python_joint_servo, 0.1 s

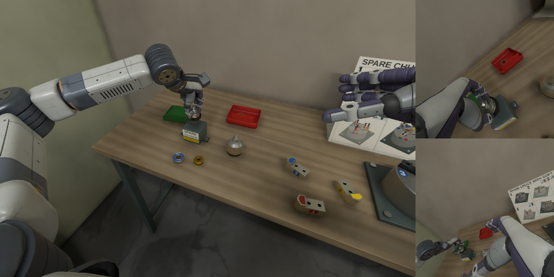R joints 75 42 -33 141 -118 85 -58, 420 -43 1183, 21 89 -42, 97 -22 1, 96, tips 15 -12 123, 21 106 124, 4 106 125, -13 107 122, -28 104 102. L joints 87 63 -77 107 66 -72 45, 589 299 958, 1 0 -100, -100 1 -1, 31, tips 14 -23 124, 23 -69 126, 5 -68 125, -10 -43 56, -22 -42 51. Torso joints 600. Camera 125 34 1318, 67 31 -67, 42 -91 0
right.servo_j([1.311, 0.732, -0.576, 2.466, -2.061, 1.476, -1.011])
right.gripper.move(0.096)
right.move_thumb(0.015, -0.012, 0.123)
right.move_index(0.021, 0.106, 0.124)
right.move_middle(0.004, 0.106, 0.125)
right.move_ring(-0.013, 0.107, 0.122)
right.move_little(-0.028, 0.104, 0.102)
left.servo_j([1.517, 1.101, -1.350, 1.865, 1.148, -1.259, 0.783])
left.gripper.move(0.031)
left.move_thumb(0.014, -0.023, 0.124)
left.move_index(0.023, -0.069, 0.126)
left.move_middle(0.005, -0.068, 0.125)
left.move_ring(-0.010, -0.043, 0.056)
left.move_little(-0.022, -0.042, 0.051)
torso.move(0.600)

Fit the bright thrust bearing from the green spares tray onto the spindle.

right.servo_j([1.311, 0.733, -0.574, 2.467, -2.060, 1.476, -1.011])
left.servo_j([1.522, 1.095, -1.349, 1.861, 1.155, -1.273, 0.779])
left.gripper.move(0.017)
left.move_thumb(0.014, -0.029, 0.123)
left.move_index(0.023, -0.066, 0.125)
left.move_middle(0.005, -0.066, 0.124)
left.move_little(-0.021, -0.042, 0.051)
